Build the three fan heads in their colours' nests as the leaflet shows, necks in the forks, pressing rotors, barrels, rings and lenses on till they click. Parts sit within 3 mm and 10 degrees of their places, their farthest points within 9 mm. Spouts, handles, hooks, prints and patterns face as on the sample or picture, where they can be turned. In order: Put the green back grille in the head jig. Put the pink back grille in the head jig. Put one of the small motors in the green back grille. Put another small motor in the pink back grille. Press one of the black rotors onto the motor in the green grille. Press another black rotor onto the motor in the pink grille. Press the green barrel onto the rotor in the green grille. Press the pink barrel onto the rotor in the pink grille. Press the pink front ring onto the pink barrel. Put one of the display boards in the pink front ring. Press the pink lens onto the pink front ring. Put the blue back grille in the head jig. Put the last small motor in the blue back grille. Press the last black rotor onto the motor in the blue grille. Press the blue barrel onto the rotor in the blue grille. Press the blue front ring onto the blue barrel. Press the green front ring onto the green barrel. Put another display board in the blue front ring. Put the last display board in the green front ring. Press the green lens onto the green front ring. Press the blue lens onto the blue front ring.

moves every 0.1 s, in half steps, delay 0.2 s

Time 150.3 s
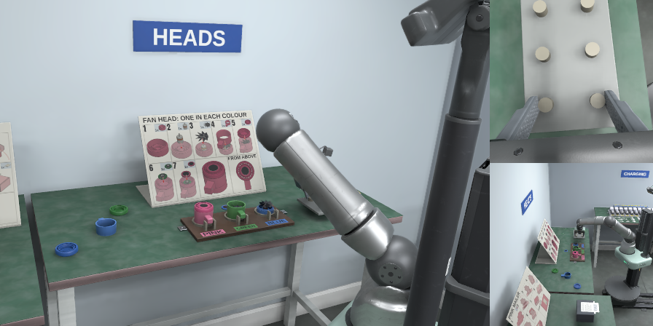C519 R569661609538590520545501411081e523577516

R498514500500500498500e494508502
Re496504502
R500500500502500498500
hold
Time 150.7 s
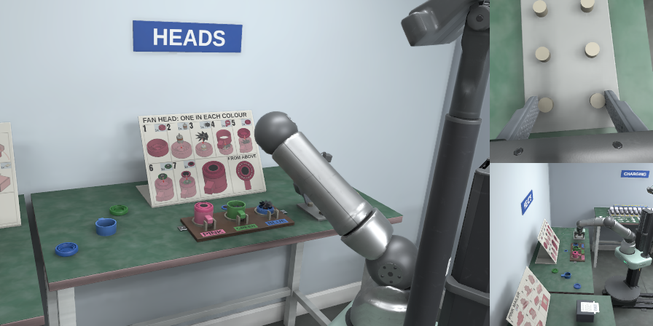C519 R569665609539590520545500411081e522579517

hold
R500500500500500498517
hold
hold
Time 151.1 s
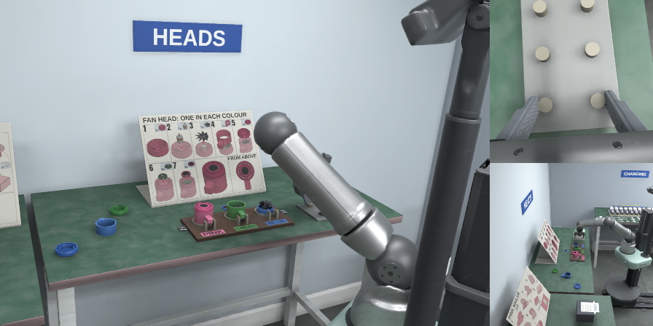C519 R569665609539590520545501411082e522579517

hold
R500496500
R500478500
R496458498500498500500
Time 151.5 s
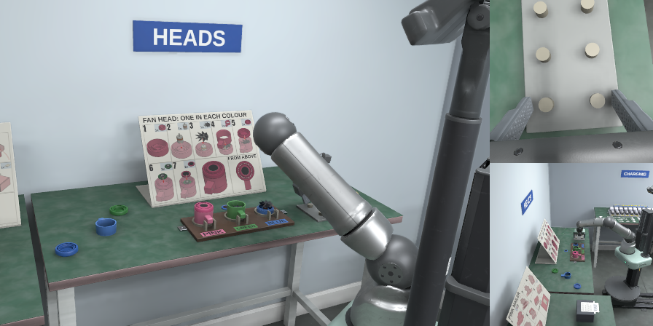C519 R569665609539590520545500411098e522579516

R480436493498492502500
R461424487498486502473
R437440478498476502500
R415468471498468502500
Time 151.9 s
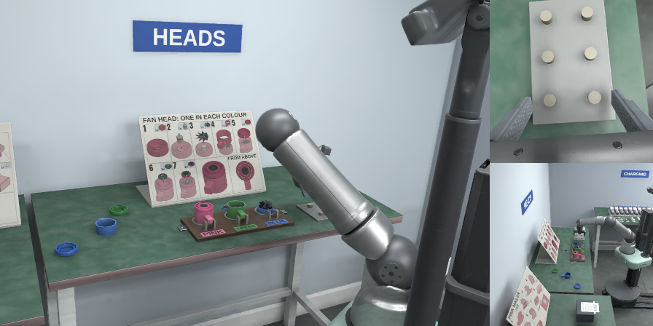C519 R566654608538590521549500413098e524572510

R405488470498466504500
R403496470496466504500
R403500470496464502500
R403500470496464502500
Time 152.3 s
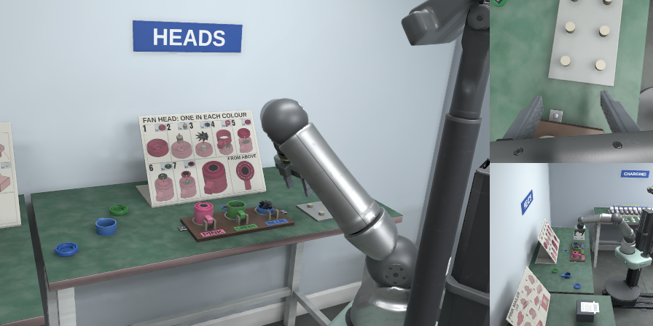C519 R547647602530591528568500427071e526566498

R405500470496464504500
R405498470496464504500
R403500468496466502500e501498474
R403500468496466502500e497500480
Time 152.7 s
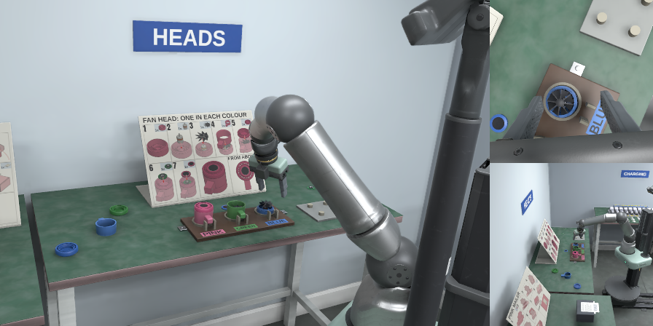C519 R529647596521592532584500446071e527563492

R403500470496464502500e499498486
R405500470496464502500e500498492
R403500470494464500500e496502496
R405498470494464500500e494506500
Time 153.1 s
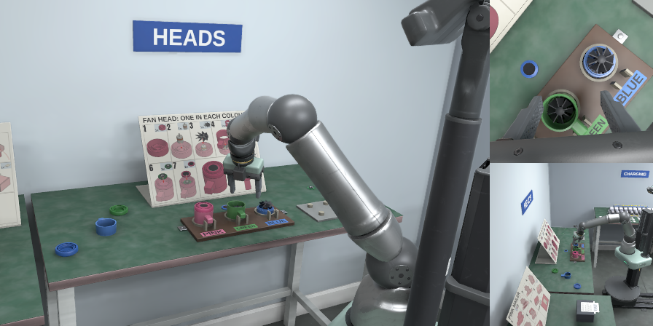C519 R507647589511594534595500470071e527563487

R405500470496464502500e492508502
R405500470496464502500
R403500470494464500500
R403500470494466500500
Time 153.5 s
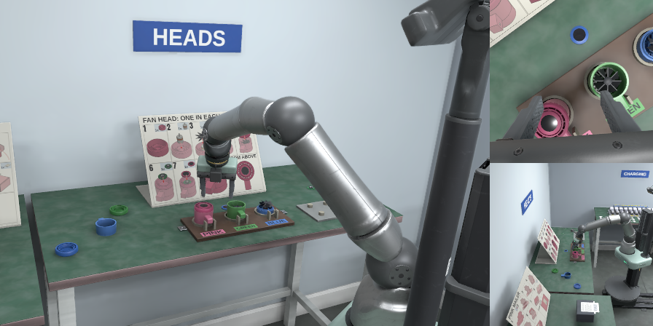C519 R483647581500595532600500501071e525565487

R403500468496466500500
R405500470496464500500
R405500470496464498500
R405500470496464498500
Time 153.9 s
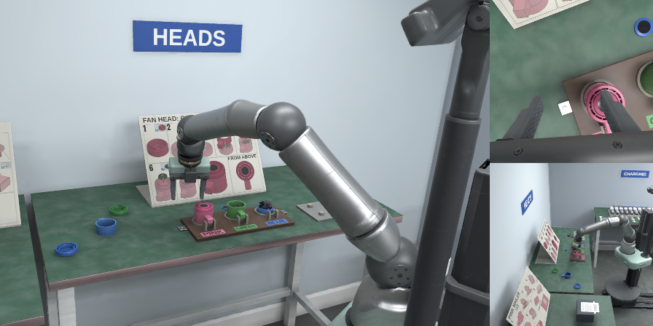C519 R464647575494596528597500524071e522568489

R403500468496464500500
R405500470496464500500
R405500470496464498500
R405502472496466498500
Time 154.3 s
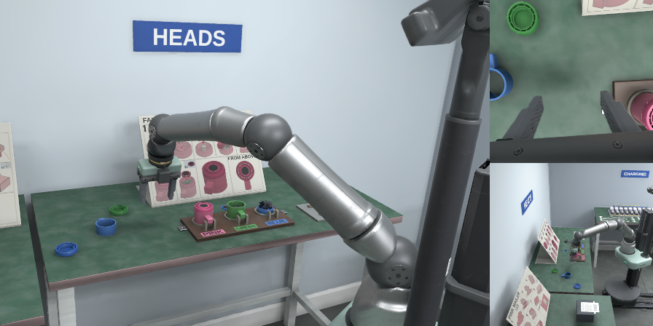C519 R440647567487597521585500553071e514578496

R419508475496470498500
R431512479498474498500
R439516480498478500500
R451532484498482500500
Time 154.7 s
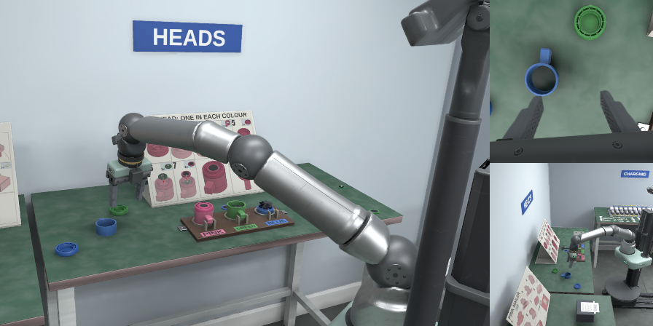C519 R423648561486598515571499570071e508591503

R468546489500488500500
R482540495500494500500
R490524498
R496512502
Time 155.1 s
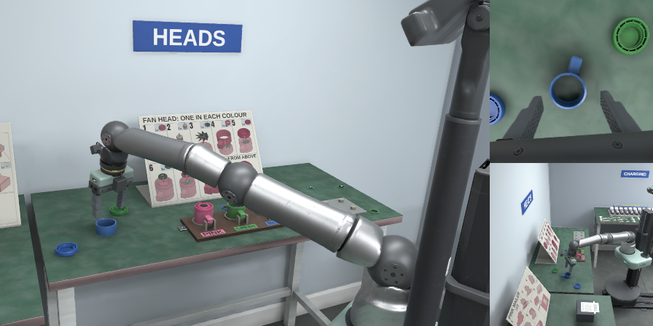C519 R413655558485598513561499579071e502610511

hold
hold
R500502500500494500500
R500506500500488500500
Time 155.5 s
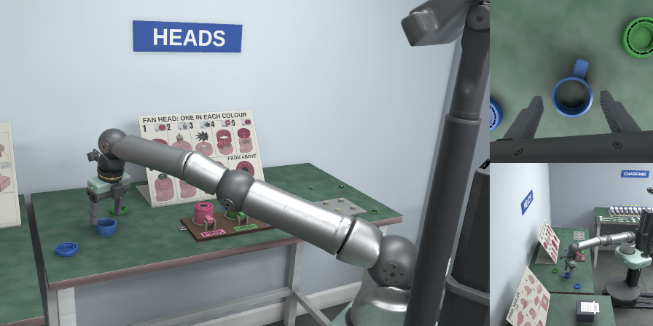C519 R412658558484598512560500580071e502613513

R500508502500484500500
R502512502498484498500
R502520502498488498500
R500528500500492500500
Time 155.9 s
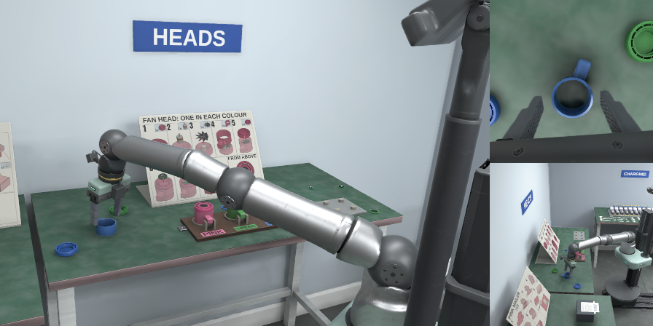C519 R412659558484598511554500584071e502612512

R500522498
R500516500
hold
hold
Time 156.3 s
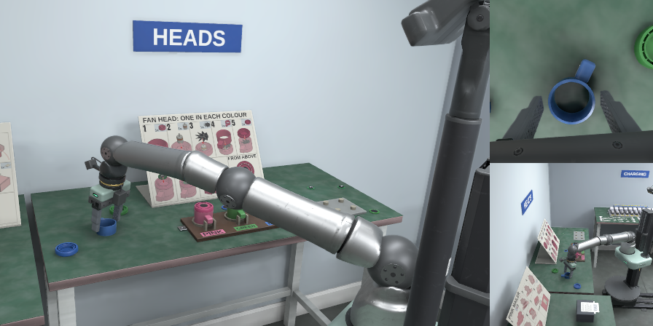C519 R412664558483598509548500588071e502611511

R500500500500500500479
R500500500
hold
hold
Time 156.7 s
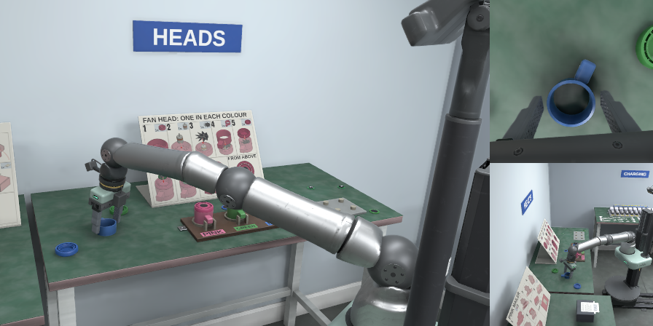C519 R412665558483598509548500588055e502611511

hold
R500500500500500500495
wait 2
R500476500
R504450500500498500500
R514428505500490500500
R526418509500482500500
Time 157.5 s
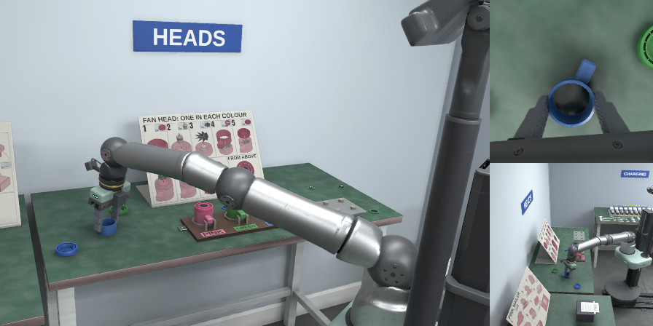C519 R412661558483598509548500588054e502611512

R539440515500472500500
R545470514500464500500e525420477
R549492516500462498500e525432481
R551496516500464498500e528442491
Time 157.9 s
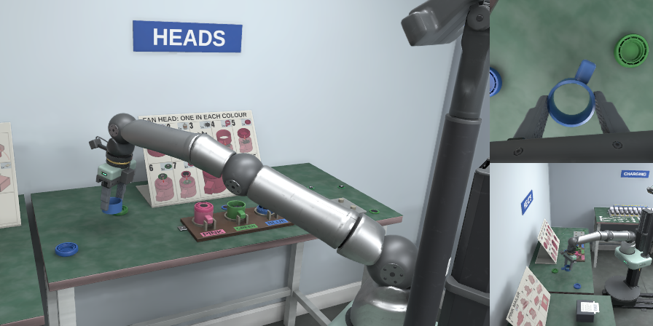C519 R418647560482598506532500595054e507596510

R551496518500464500500e530450499
R549498518500462500500
R549498518500462500500
R549498516500462500500
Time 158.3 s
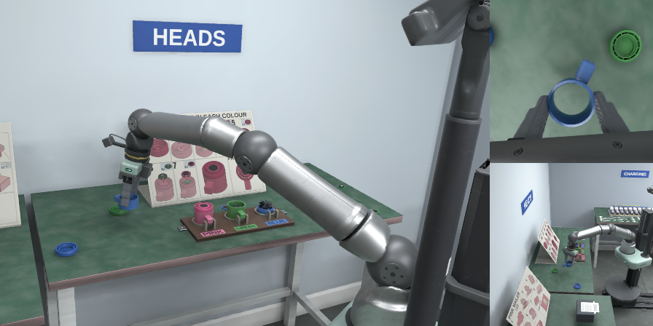C519 R428646564481598502508500600054e512587509

R549496516500462500500
R549496518500462498500
R549496518500464498500
R549498518500464500500
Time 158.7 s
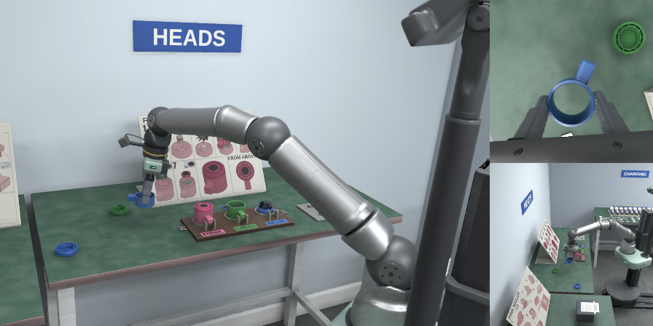C519 R439646567481598496479500598054e519579511

R549496516500462500500
R549498518500462500500
R549498516500462500500
R551496516500462500500
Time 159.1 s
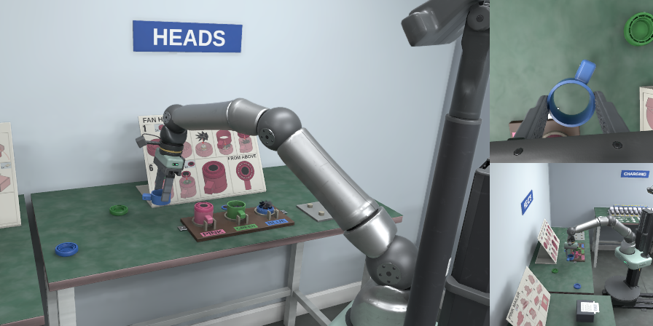C519 R451645572484598491448500586054e526574516

R549496518500462498500
R549498518500464498500
R549498516500464500500
R551496516500462500500e518490509
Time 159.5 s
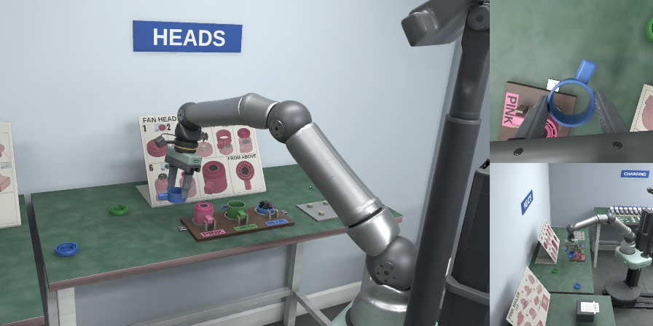C519 R462645576487598486426500567054e531571519

R549496518500462500500e516492509
R547498518498462500500
R549498518500462500500
R549498516500464500500
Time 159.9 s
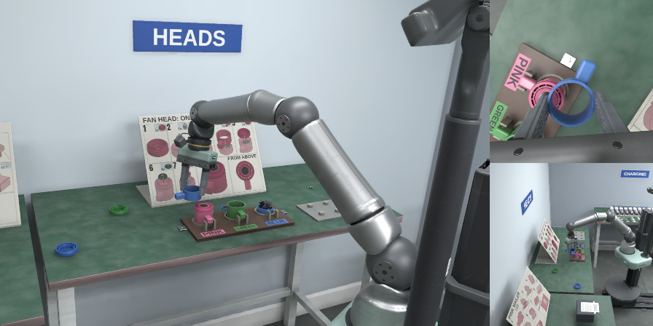C519 R471644579491598484412500547054e535570521

R549496516500464498500
R551496518500462498500
R549498516500462500500
R549498516500462500500
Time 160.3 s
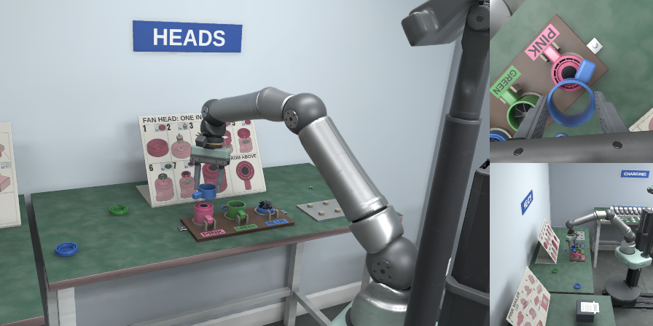C519 R483643583497598482401500516054e540568525

R549498518500462500500
R549496518500464500500
R549496518500464500500
R549496516500462500500
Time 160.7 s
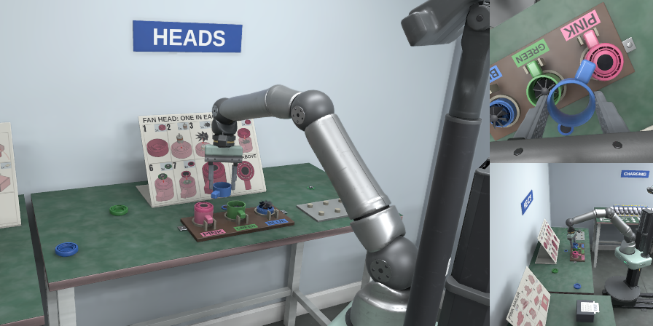C519 R494643587502598481401500487054e545566526

R547498516500464500500
R543500514500468500500e531492513
R541500514500470498500e559494534
R541498514500470498500e584500551
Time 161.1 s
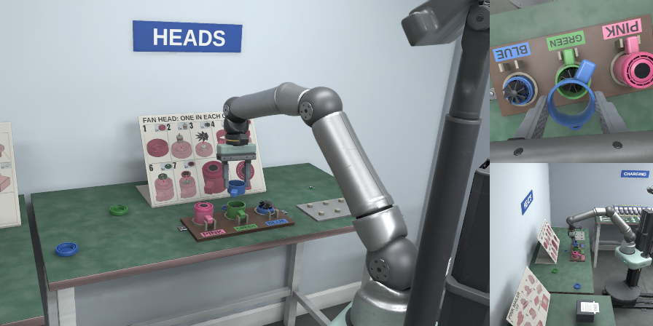C519 R504642590507598483407500463054e549564527

R541498514500470500500e592510557
R541498514498468502500e594520558
R541496514498466502500e596532560
R543502514500466500500e601550568
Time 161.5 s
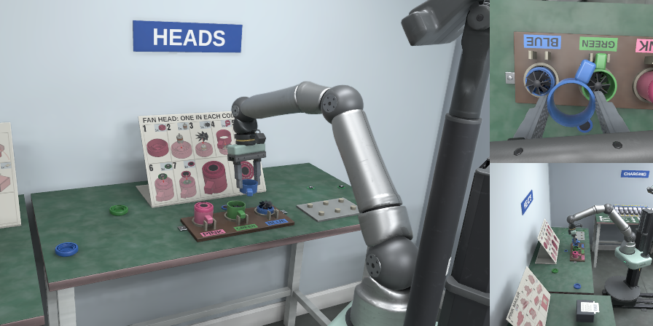C519 R513642594512598485418501442054e565564537

R545510514500466500500e601570572
R537528515500470502500e582574563
R524544511500480502500e556568548
R510544504500488500500e527544529
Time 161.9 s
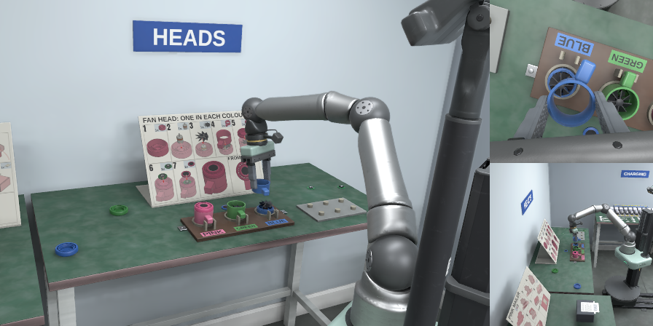C519 R523643597515598488436500423054e587575551

R504532502e509520514
R498514498e500506504
R500506498
hold
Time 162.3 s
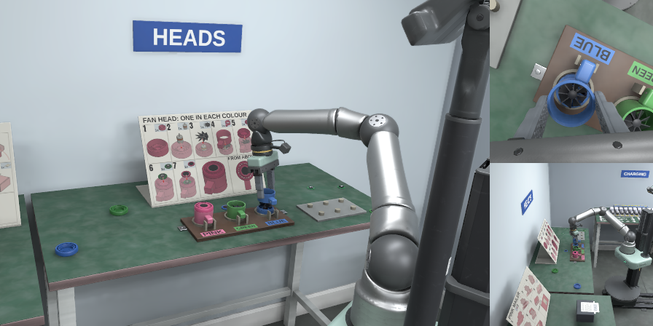C519 R526652599516598490445500417054e594585559

hold
R500506498500500500490
R500512496500502500500
R500516498
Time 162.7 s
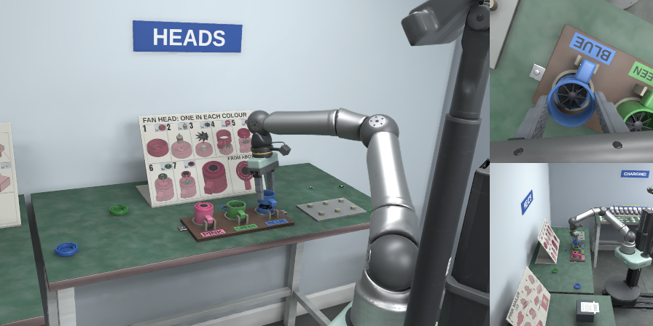C519 R526652598516598490444500417054e595585559

R500516500
R500518500
R500518500
R500516500
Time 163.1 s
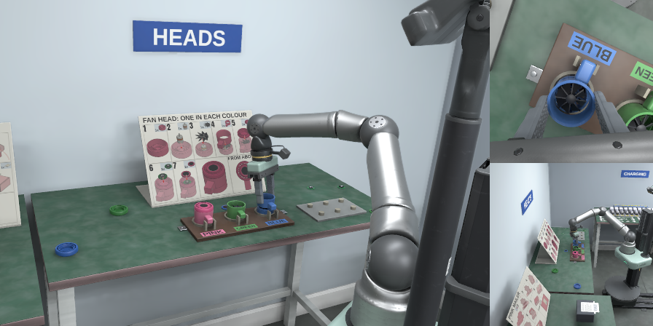C519 R526656598515598489444500417054e595587559

R500514500
R500520500
R500526500
R500534498
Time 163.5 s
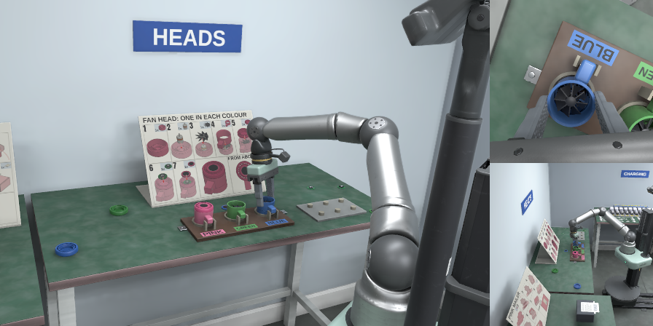C519 R526658598515598489444500417054e595587560

R500538498
R500540498
hold
hold
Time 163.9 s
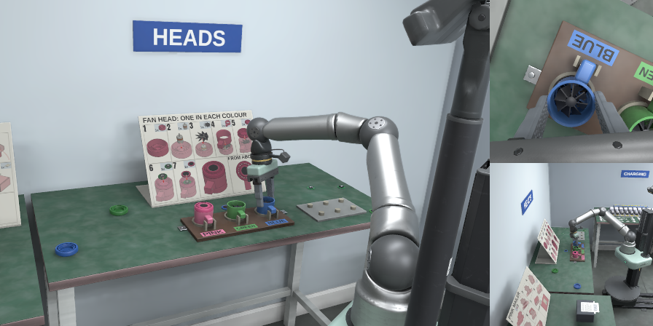C519 R526658598516598490444500417054e594587560

R500520500
R500504502500500500514
R500500502500500500500
hold
hold
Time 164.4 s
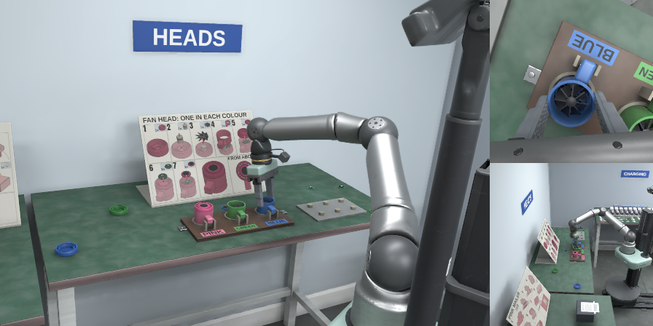C519 R526658598516598489444500417066e594587560

R498494500
R498478498
R492458494500504500500e494488494
R469448483500516500500e478486493
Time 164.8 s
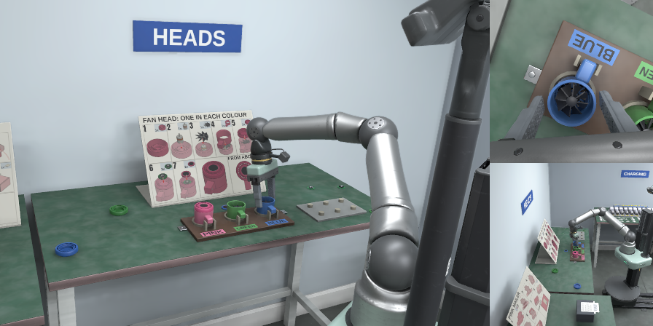C519 R526657598516598489444500417068e594586559

R447450472498526498500
R433468463498532498500
R428492461500534498500
R426502459500536498500
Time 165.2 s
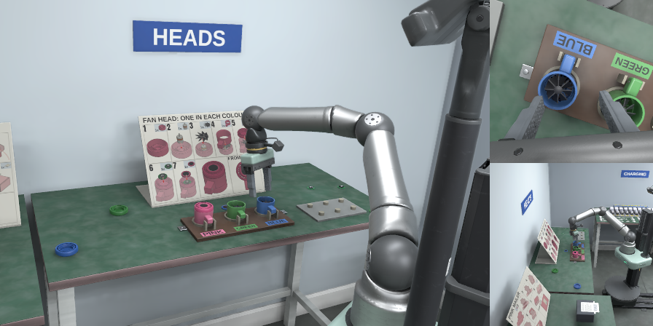C519 R518646594515598486433500426068e587583557

R424504459498536500500
R424504461498536500500
R424504459498536500500e452508498
R426504459498536500500e454510498
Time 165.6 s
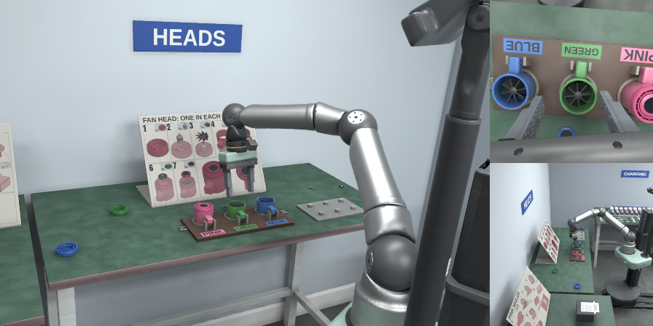C519 R504646586512598483417500444068e578583556

R426504459498536500500e452508494
R424504459500536500500
R426504459498536500500
R426504461498536500500
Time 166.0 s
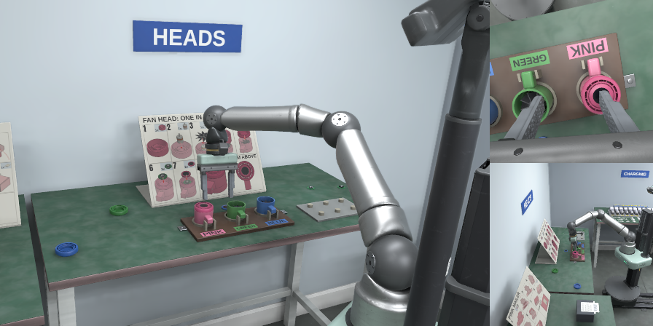C519 R485647575506597478404500473068e564584555

R424506461498536500500
R424504459498536500500
R426504459498536500500
R426504459500536500500
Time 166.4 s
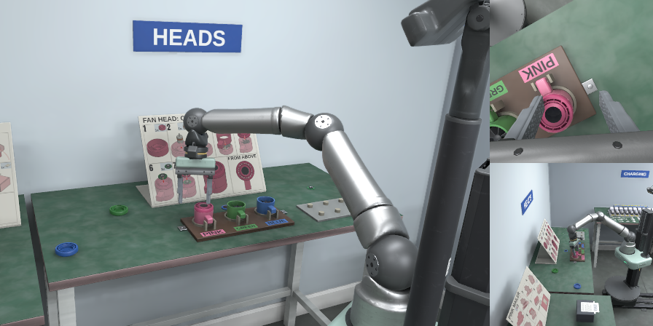C519 R468648566500597476400500500068e552586551

R426504461500536502500e453512484
R424504459498536502500
R424504461498536502500
R424504459498536502500
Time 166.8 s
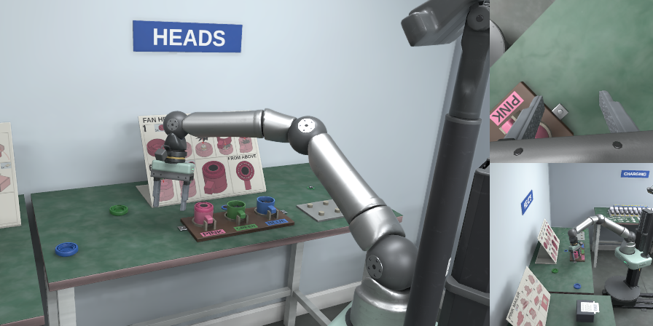C519 R454649558494597476403500525068e544588548

R426504459498536502500
R426504459498536500500
R426504459500536500500
R426504461500536502500
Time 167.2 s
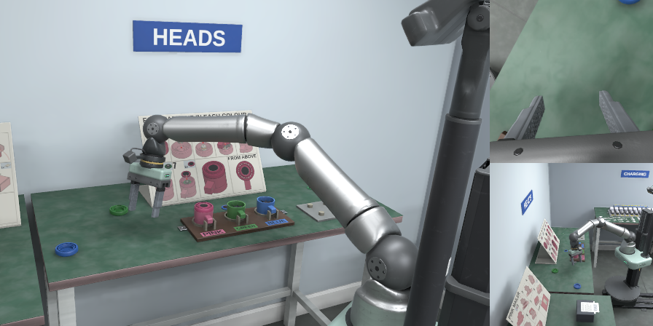C519 R437650549486596477414500551068e533591541

R424504459500536502500
R424504459498536502500
R424504459498536502500
R426506461500536502500
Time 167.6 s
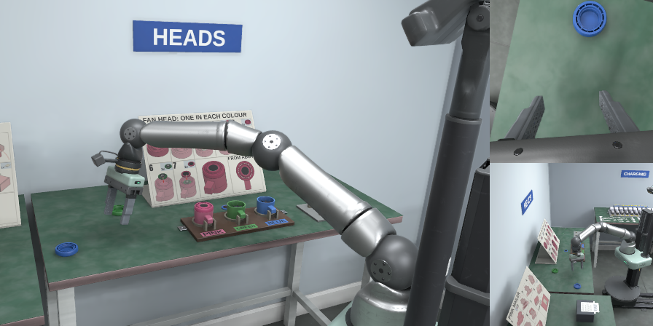C519 R419651539480596481434500575068e517597529

R428512461500534502500
R443524468500528502500
R459534478500522502500
R475532487500512502500
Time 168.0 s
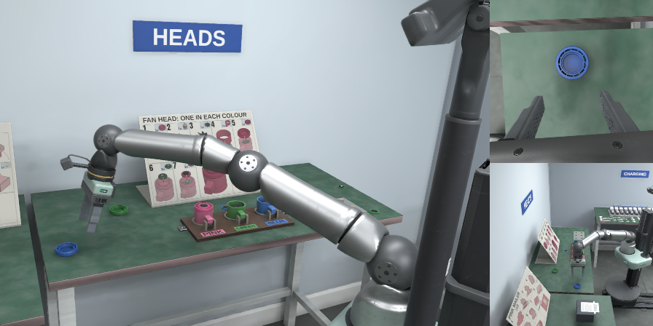C519 R405652531475596486453501588068e507605518

R488524494
R496512500
R498504500500500500500
hold
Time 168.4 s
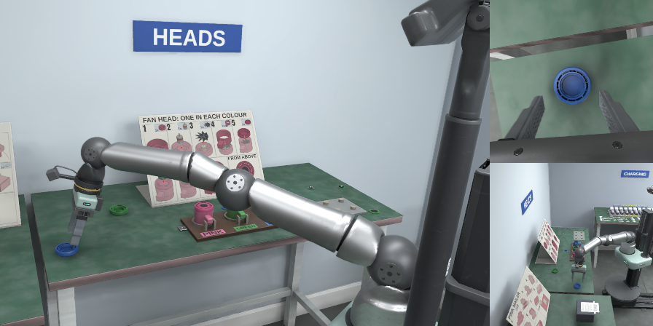C519 R399659528473596489462500593068e502613511

hold
R492502498500504504500
R482506495498508506500
R480512493496510506500
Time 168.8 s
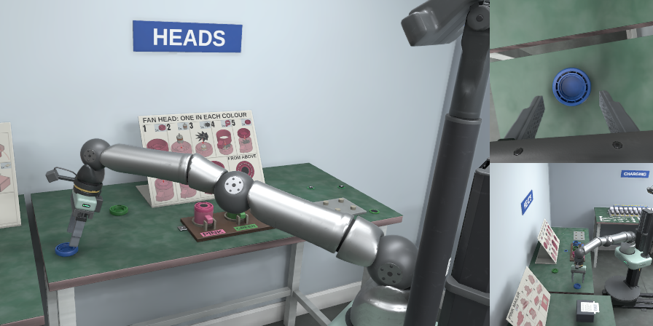C519 R398659528473596489463500593068e501614511

R480522493498508506500
R490524498500506506500
R496522500
R500516502
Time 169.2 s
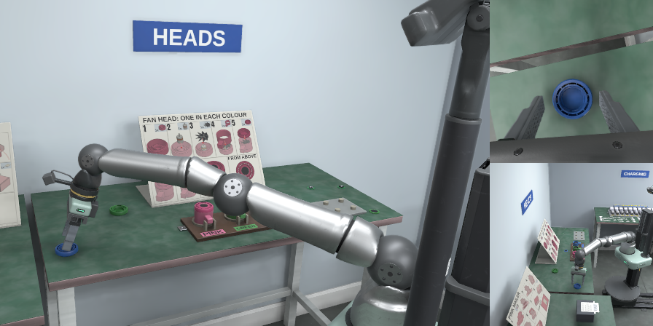C519 R394663526467594490469500595068e502614512

R498516500
R500508500
hold
hold
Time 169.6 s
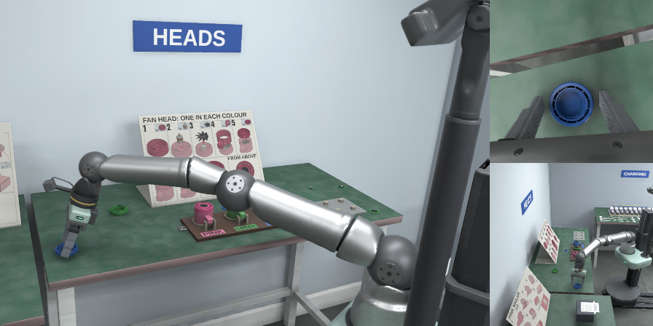C519 R394666526466594490470499595068e502614513

R500500500500500500481
hold
hold
hold
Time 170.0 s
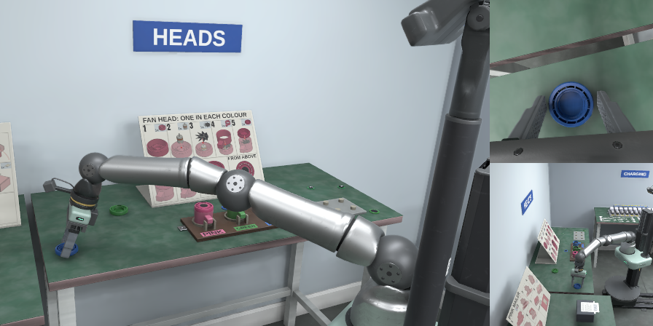C519 R394666526466594490470499595054e502614513

R500496500498500500495
R500478500
R504458502
R518434509502504500500
R535422521502508500500
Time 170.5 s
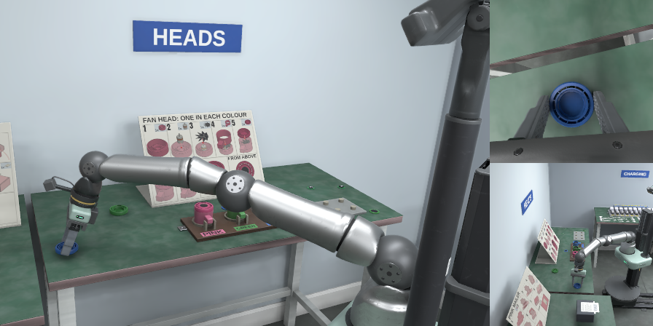C519 R394665526466593489470500595054e502614513

R557438532500514500500e562408558
R574466539498518498500e583410567
R584480547498520500500e588414559
R590490547500520500500e588420545
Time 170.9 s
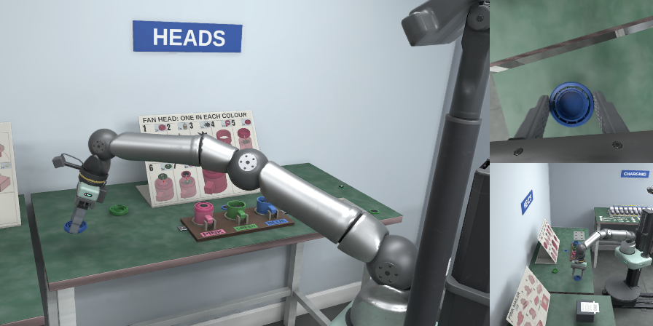C519 R401651530466594492476499597054e510599520

R594496548500520498500
R594498548500522498500
R592498551500522498500
R592496551498522500500
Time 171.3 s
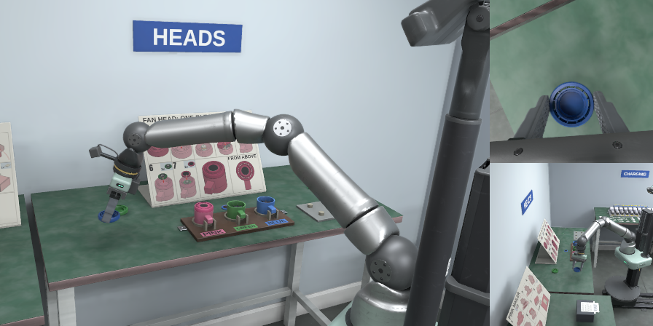C519 R420647541464593497491499600054e530581530

R592496551498522500500
R592496551500522498500
R592496551500522498500e566460495
R592494551500522500500e566464493
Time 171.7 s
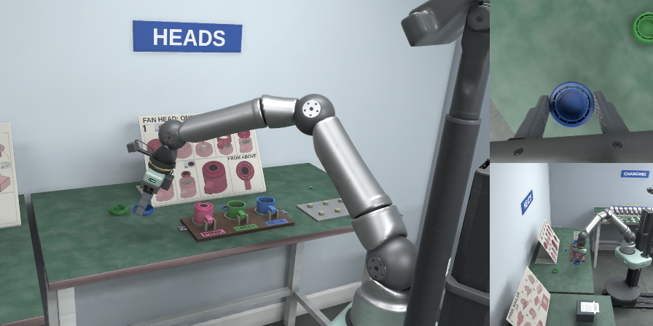C519 R441647552464593503509500600054e547568532

R592494551500522500500e562466488
R592496549500522498500e557470484
R592496551500522500500
R592496551500522500500
